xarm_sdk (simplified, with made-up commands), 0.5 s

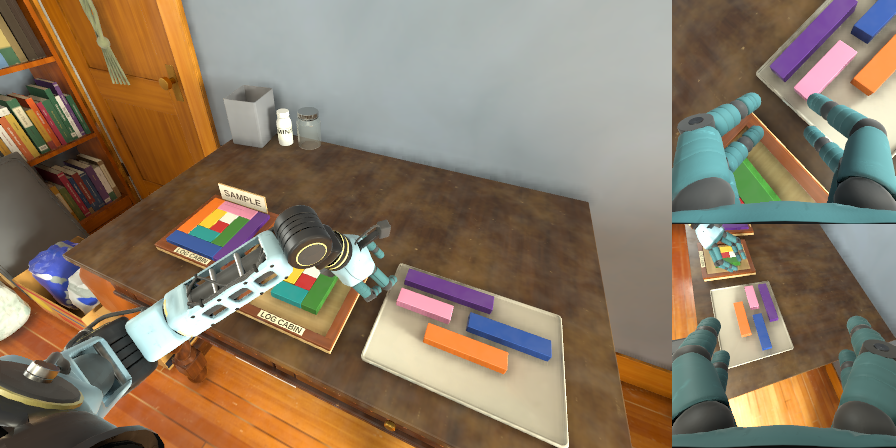R 535 -284 344, 32 73 -60, 94 -30 14, 112, tips 19 -66 131, 19 66 131, -19 66 131, -19 -66 131. L 518 139 99, 55 -36 -75, -69 -70 -17, 41, tips 19 29 131, 19 -29 131, -19 -29 131, -19 29 131. Base. Camera 128 36 582, 66 32 -67, 44 -90 0
right.set_servo_cartesian([535.0, -284.0, 344.0, 167.0, -51.6, 82.5])
right.set_gripper_position(850)
right.move_thumb(18.6, -65.9, 131.2)
right.move_index(18.6, 65.7, 131.2)
right.move_middle(-18.6, 65.7, 131.2)
right.move_ring(-18.6, -65.7, 131.2)
left.set_servo_cartesian([518.1, 138.9, 99.4, -167.1, -39.6, -52.9])
left.set_gripper_position(314)
left.move_thumb(18.6, 28.6, 130.7)
left.move_index(18.6, -28.8, 130.6)
left.move_middle(-18.6, -28.8, 131.1)
left.move_ring(-18.6, 28.7, 131.2)
base.move(0.0, 0.0, 0.0)

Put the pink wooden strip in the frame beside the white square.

right.set_servo_cartesian([534.9, -284.0, 344.0, 167.0, -51.7, 82.6])
left.set_servo_cartesian([533.9, 75.5, 99.5, -174.7, -40.5, -74.1])
left.set_gripper_position(317)
left.move_thumb(18.6, 28.8, 130.7)
left.move_index(18.6, -29.1, 130.7)
left.move_middle(-18.6, -29.1, 130.6)
left.move_ring(-18.6, 28.9, 130.7)
